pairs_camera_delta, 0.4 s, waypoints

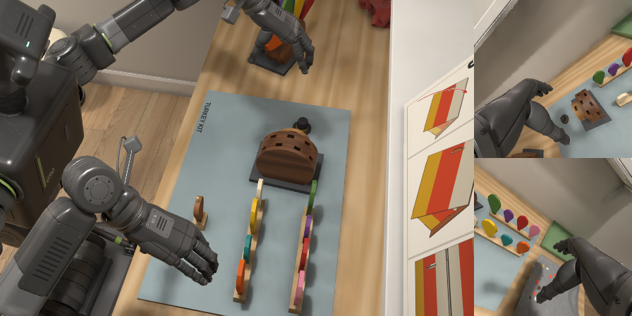R -100 165 870, 0 62 79, 97 19 -14, 96, tips 15 -12 123, 21 106 124, 4 106 125, -13 107 122, -28 104 102. L 90 -205 1111, 0 62 78, -97 -18 14, 96, tips 15 12 123, 21 -106 124, 4 -106 125, -13 -107 122, -28 -104 102. Base. Camera 1073, 0 -62 -78

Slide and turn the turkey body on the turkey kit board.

R: position x=+0 y=-1 z=+1 rotation rx=-0.1 ry=+0.1 rz=+0.0 | L: position x=+0 y=-1 z=+1 rotation rx=-0.1 ry=+0.0 rz=+0.0 | base forward=-2 left=-30 turn_left=+2.4
